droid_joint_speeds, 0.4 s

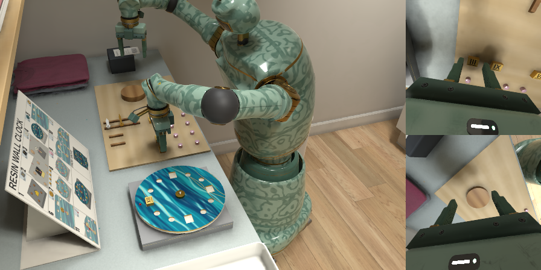R joints 145 62 -102 108 -115 129 -66, 502 -321 163, 1 0 -100, -92 40 -1, 80. L joints 139 32 -116 114 135 -87 98, 497 130 40, -1 1 -100, 0 -100 -1, 44. Torso joints 129. Base. Camera 675 1110 820, -25 -76 -60, -95 31 1

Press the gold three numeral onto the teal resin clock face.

[0.00, 0.00, 0.00, 0.00, 0.00, 0.00, 0.00, 0.27, -0.05, 0.00, -0.02, 0.01, -0.08, 0.04, 0.00, 0.60, 0.000, 0.000, 0.000, 0.000]
